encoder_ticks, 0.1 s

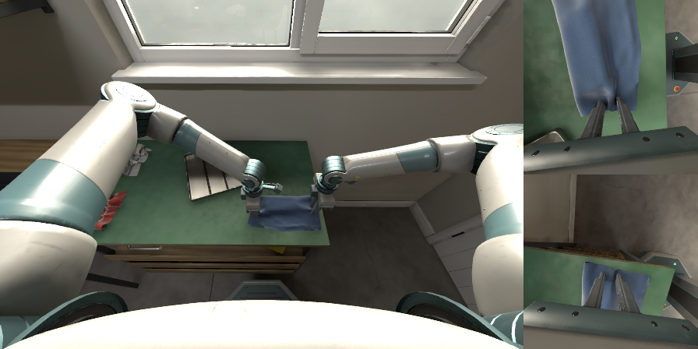R joints 82 44 -117 120 -113 65 -7, 470 -222 15, 1 0 -100, -100 1 -1, 25. L joints 89 13 -125 113 73 -58 15, 458 28 15, 1 0 -100, -100 1 -1, 28. Torso joints 771. Base. Head 0 52. Camera 130 -1 689, 61 0 -79, 0 -100 0
2981,2548,718,3409,758,2791,1970,25,3060,2196,626,3329,2879,1384,2214,28,771,0,0,2048,2049,2640

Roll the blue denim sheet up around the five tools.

2980,2546,718,3403,760,2791,1966,22,3058,2196,626,3320,2884,1386,2204,26,771,0,0,2048,2050,2639
